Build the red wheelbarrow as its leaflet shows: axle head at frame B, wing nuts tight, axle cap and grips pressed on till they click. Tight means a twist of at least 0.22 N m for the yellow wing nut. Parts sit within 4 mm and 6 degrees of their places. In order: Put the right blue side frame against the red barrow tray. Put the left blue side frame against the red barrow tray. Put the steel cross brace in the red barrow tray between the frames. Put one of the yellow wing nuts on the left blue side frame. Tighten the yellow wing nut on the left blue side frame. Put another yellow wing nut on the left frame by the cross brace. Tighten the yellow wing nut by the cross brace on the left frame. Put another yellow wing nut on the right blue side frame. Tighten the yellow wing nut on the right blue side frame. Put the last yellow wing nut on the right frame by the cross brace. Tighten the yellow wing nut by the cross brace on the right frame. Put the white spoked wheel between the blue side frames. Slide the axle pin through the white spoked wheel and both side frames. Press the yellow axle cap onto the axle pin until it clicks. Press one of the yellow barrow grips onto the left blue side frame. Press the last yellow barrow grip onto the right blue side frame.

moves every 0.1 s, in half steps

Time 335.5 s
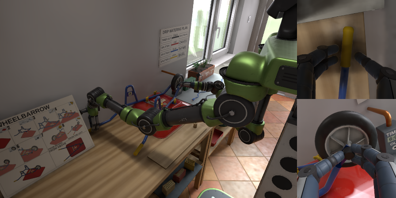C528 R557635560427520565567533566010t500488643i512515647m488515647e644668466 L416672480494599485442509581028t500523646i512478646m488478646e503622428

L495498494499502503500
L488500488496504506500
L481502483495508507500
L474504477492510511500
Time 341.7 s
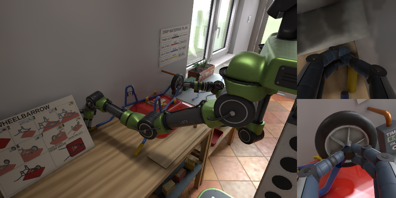C528 R557635560427520565567533566010t500488643i512515647m488515647e644668466 L405673474472594480452504587000t500498640i512497645m488497645e504626425

L502498499t500506503i500496502m500497502
Lt500507503i500495502m500496502
Lt500507503
Lm500497501
L502496499t500506502i500497501m500496501
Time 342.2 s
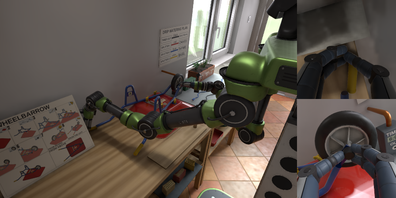C528 R557635560427520565567533566010t500488643i512515647m488515647e644668466 L405673474472594480452504587000t500505643i512493646m488494647e504626425

L502492499t500509502i500494501m500493501
L503488501t500515502i500488501m500487501
L506486504502500499500t500518501i500486500m500484500
L509486509503498496500t500514501m500488500
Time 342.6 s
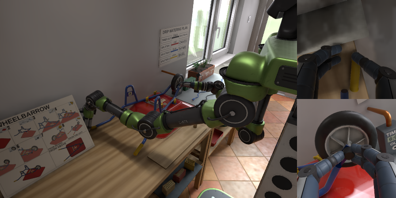C528 R557635560427520565567533566010t500488643i512515647m488515647e644668466 L406671474473594480452504587023t500520644i512481647m488481647e504625425

L514490515505498493500m500494500
L517492523506498490500t500502501m500498500
L520498528509498487500
L521500530509496487500t500499501
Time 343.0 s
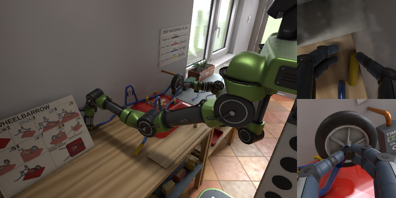C528 R557635560427520565567533566010t500488643i512515647m488515647e644668466 L408671478478596483451504587031t500525645i512477647m488477647e503624427

L519502526509496487500t500499500m500501500
L516502519t500499500i500501500
L510500511t500499500m500501499
L507498505503500496500t500499500
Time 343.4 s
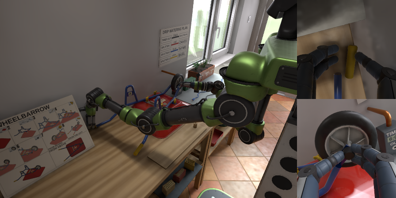C528 R557635560427520565567533566010t500488643i512515647m488515647e644668466 L410671481483598486450503586029t500524646i512478647m488478647e502622428

hold
hold
L502498499500500500500
hold
L502498499501500502500
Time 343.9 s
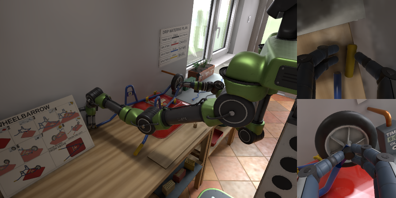C528 R557635560427520565567533566010t500488643i512515647m488515647e644668466 L410671481484598487450503586028t500523645i512478647m488478646e502621428

L503498501504502503500
L504498503507502505500
L503498507510502506500
L504500509512502507500
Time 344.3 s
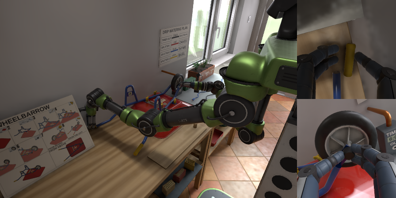C528 R557635560427520565567533566010t500488643i512515647m488515647e644668466 L410671482481598490451499587028t500523645i512478647m488478646e503624427

L506506508
L507510505506500504500
L505512502
L505512502
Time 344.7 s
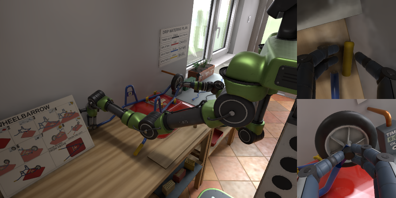C528 R557635560426520565567533566010t500488643i512515647m488515647e644668466 L411673483479598494451495587028t500523645i512478647m488478646e505627426

L504510500500500500500
L503508501497500499500
L502504499
hold
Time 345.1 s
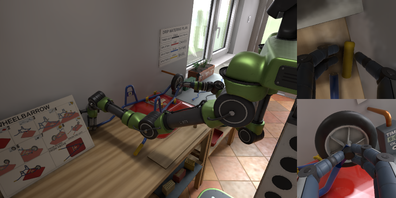C528 R557635560427520565567533566010t500488643i512515647m488515647e644668466 L411674483480598493451496587028t500523645i512478647m488478646e505626426

hold
L504500498496500495500t500498500i500502500m500501500
L504500498490500494500t500495500i500506500m500504500
L504502498488500493500
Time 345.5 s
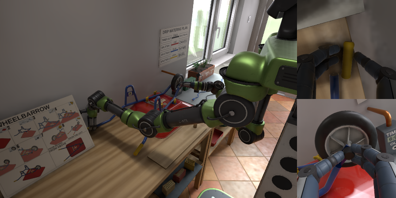C528 R557635560427520565567533566010t500488643i512515647m488515647e644668466 L411675483482598490451500587023t500520646i512481647m488480646e504625427

L503502496488500493500t500495500i500506500m500504500
L504500498490500494500t500496500m500504500
Lt500499499i500501499m500501500
Lt500498499i500501499
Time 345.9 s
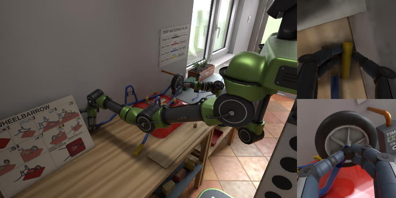C528 R557635560426520565567533566010t500488643i512515647m488515647e644668466 L411675483485598485451506587017t500518645i512484647m488483646e502620429

Lt500499499i500501499
L502498499t500497500i500503500m500501500
hold
Lt500498500
hold
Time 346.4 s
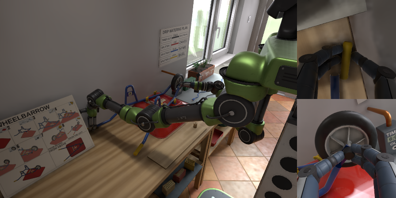C528 R557635560426520565567533566010t500488643i512515647m488515647e644668466 L411675483485598485451506587016t500517645i512485647m488483647e502619429

Li500502499
hold
hold
L501496497
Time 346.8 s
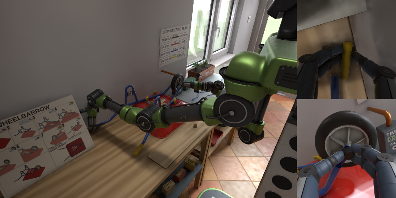C528 R557635560426520565567533566010t500488643i512515647m488515647e644668466 L411675483485598485451506587015t500517645i512485647m488483646e502619429

L498494496
L493492490502498499500
L489492485503494496500
L485492478505492496500
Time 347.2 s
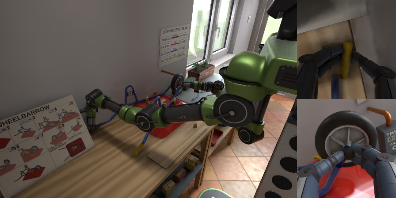C528 R557635560426520565567533566010t500488643i512515647m488515647e644668466 L410674482486598486449506586015t500517645i512485647m488483647e501619429

L485494474505488493500
L488492470505488493500
L492490470505486493500
L500490473505488493500
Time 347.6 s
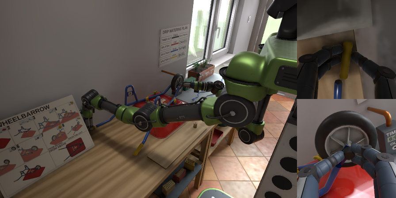C528 R557635560427520565567533566010t500488643i512515647m488515647e644668466 L408674477491599488444505583015t500517645i512485647m488483647e498617427

L507490477505488493500
L512492483
L511492490503494496500
hold
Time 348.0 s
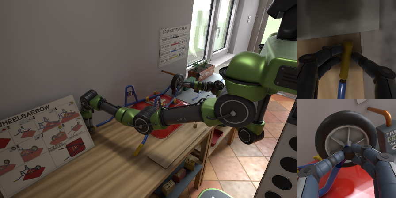C528 R557635560427520565567533566010t500488643i512515647m488515647e644668466 L409673475494599489441505580015t500517645i512485647m488483647e499619425

L505496497
hold
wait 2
Li500501500
L504496500t500499500i500501500
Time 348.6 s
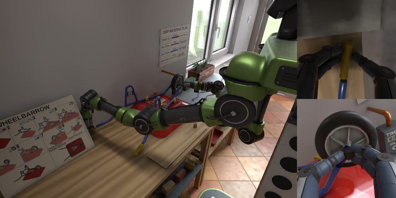C528 R557635560427520565567533566010t500488643i512515647m488515647e644668466 L409673475494599490440505580016t500517645i512485647m488483647e499619425

Lt500501500i500499500m500499500
L505494502
hold
L503496501
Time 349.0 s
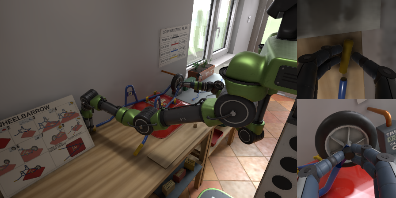C528 R557635560427520565567533566010t500488643i512515647m488515647e644668466 L410672475494599490440505580017t500518646i512484647m488482647e499620425

Li500499500m500501500
hold
hold
Lt500504500i500496500m500497500
L502500499499500503500i500496500
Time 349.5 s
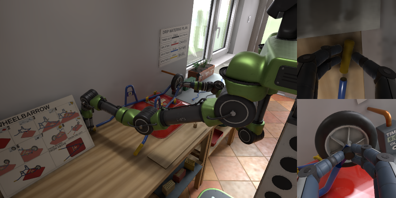C528 R557635560427520565567533566010t500488643i512515647m488515647e644668466 L410672475494599490440505580018t500518646i512483647m488483647e499619425

L502504499495500504500
L503508501495502507500m500498500
L503512501493502508500
L504514500494502510500
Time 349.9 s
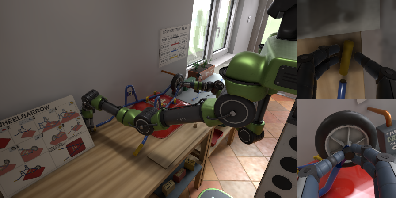C528 R557635560427520565567533566010t500488643i512515647m488515647e644668466 L409673475491599487441505580025t500521646i512480647m488480647e500620426

L504512498493502508500
L504508498
hold
L503500501499500503500
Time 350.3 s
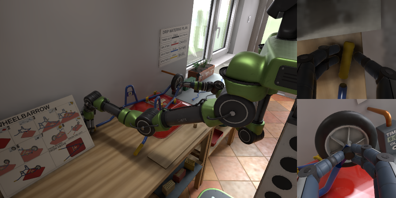C528 R557635560427520565567533566010t500488643i512515647m488515647e644668466 L410675475488598484441506581025t500521646i512480647m488479647e501622426

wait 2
L502498499
hold
Lt500496500i500504500m500504500
Lt500497499i500503499m500502499
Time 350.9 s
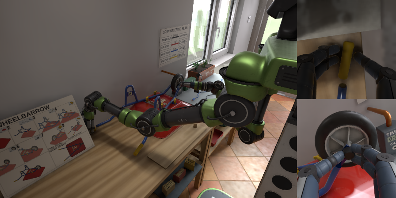C528 R557635560427520565567533566010t500488643i512515647m488515647e644668466 L410675475487598484441505580025t500521645i512480647m488480647e502622426

Lt500495499i500504499m500504499
Lt500496499i500504499m500504499
hold
L502498499
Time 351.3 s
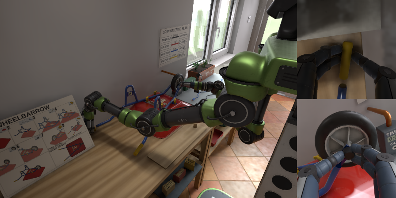C528 R557635560427520565567533566010t500488643i512515647m488515647e644668466 L409675475487598484441505580016t500517645i512484646m488483646e502622426

Lt500497499
hold
hold
Lt500505502
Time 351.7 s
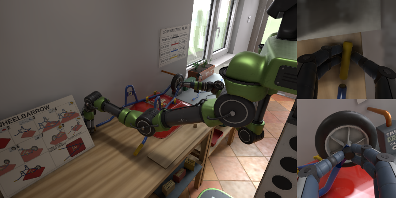C528 R557635560427520565567533566010t500488643i512515647m488515647e644668466 L409675475487598484441505580015t500516644i512484646m488484646e502622426

hold
Lt500505502
Lt500504501
Li500501500m500501500
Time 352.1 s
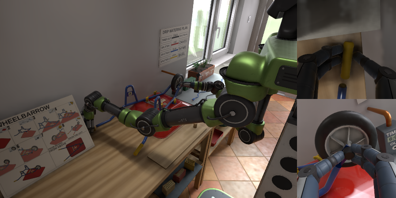C528 R557635560426520565567533566010t500488643i512515647m488515647e644668466 L409675475487598484441505580019t500520646i512485646m488485646e502622426

Lt500501499
Lt500500499
Lt500498499
Lt500497499
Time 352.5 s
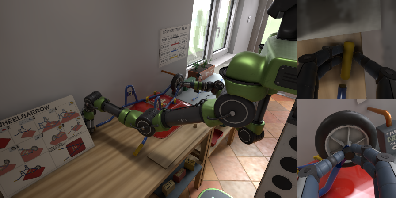C528 R557635560427520565567533566010t500488643i512515647m488515647e644668466 L409675475487598484441505580019t500521645i512486646m488485646e502622426

Lt500496500
Lt500497500
hold
hold
hold
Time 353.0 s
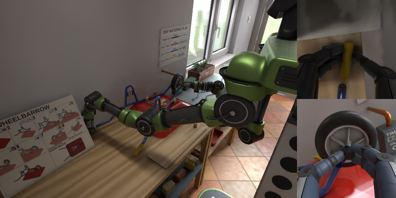C528 R557635560427520565567533566010t500488643i512515647m488515647e644668466 L409675475487598484441505580017t500519645i512486646m488485646e502622426

Lt500499501
Lt500500501
hold
Lt500501499
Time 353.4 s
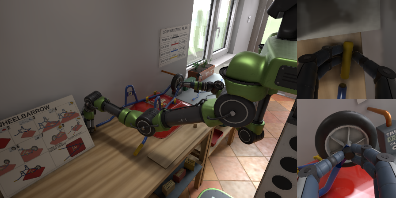C528 R557635560426520565567533566010t500488643i512515647m488515647e644668466 L409675475487598484441505580017t500519646i512485646m488485646e502622426

Lt500502499
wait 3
Lt500499500
hold
Lt500498501
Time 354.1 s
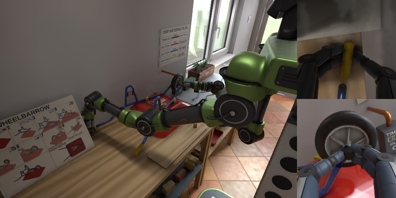C528 R557635560427520565567533566010t500488643i512515647m488515647e644668466 L409675475487598484441505580018t500520645i512486646m488485646e502622426

L504496498
L503494496501500497500
L503492496504500494500t500498500
L500490496505498493500t500498499
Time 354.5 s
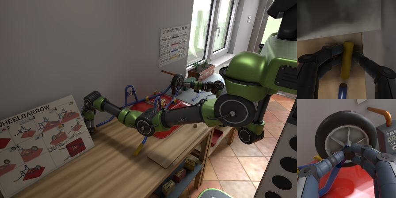C528 R557635560426520565567533566010t500488643i512515647m488515647e644668466 L410675475489598485441506581017t500519646i512486646m488485646e501622426

L500486496507498492500t500500499
L503486496507498492500t500501499
L505486496505498493500t500502499
L505490497504498494500t500501499
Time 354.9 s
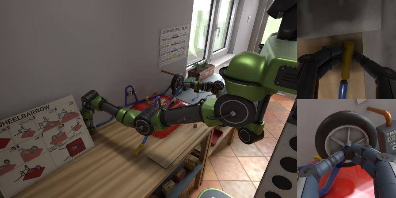C528 R557635560427520565567533566010t500488643i512515647m488515647e644668466 L410673475493599488440505580018t500520645i512486646m488485646e500620425

L506492499502498495500
Lt500499500
Lt500498501
hold
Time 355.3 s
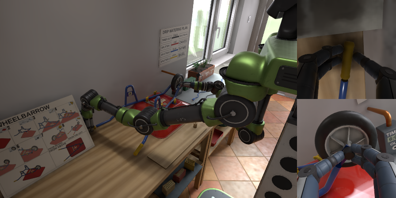C528 R557635560427520565567533566010t500488643i512515647m488515647e644668466 L410673475495599489440506580018t500520646i512486646m488485646e499620425

Rm500471485
Lt500498500
Lt500497500
L502496499t500497499
Lt500498499
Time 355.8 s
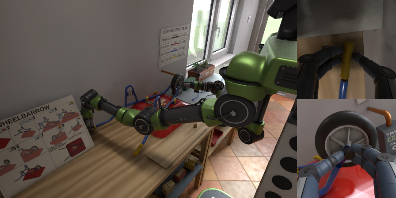C528 R557635560427520565567533566010t500488643i512515647m488515647e644668466 L410672475495599489440506580016t500518646i512486646m488485646e499619425

L504494498t500500499
L504494500t500501499
Lt500502500
L505496502
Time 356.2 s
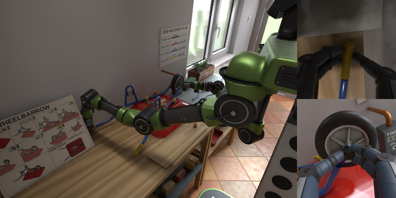C528 R557635560427520565567533566010t500488643i512515647m488515647e644668466 L410672475495599489440506580018t500520645i512486646m488485646e499620425

L507498501
L508498503t500499500
Lt500498500
Lt500497500
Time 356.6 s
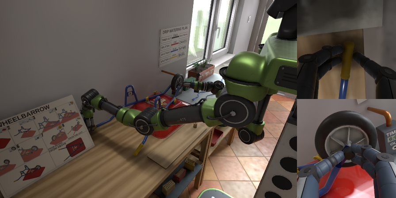C528 R557635560427520565567533566010t500488643i512515647m488515647e644668466 L411672475495599489440506580018t500520646i512486646m488485646e500620425

Lt500497500
R502498499500500500500
hold
Lt500499499
Lt500500499
Lt500501499
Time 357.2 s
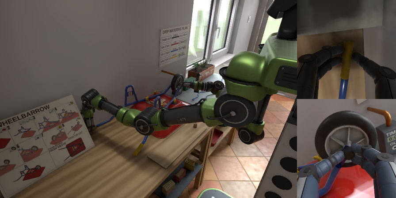C528 R557635560427520565568533566010t500488643i512515647m488515647e644668466 L411672476495599489440506580016t500518645i512486646m488485646e500620425

Rt500527484i500480493m500472486 Lt500502500
Rt500522488i500485495m500476488
Rt500520490i500487497m500478490
Ri500487496 L503498501t500499500
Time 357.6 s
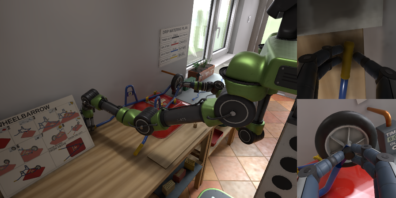C528 R557635560427520565568533566010t500488643i512516647m488515647e644668466 L411672475495599489440506580018t500520645i512486646m488485646e500620425

Lt500498500
hold
Lt500498501
hold
L507496501t500498500
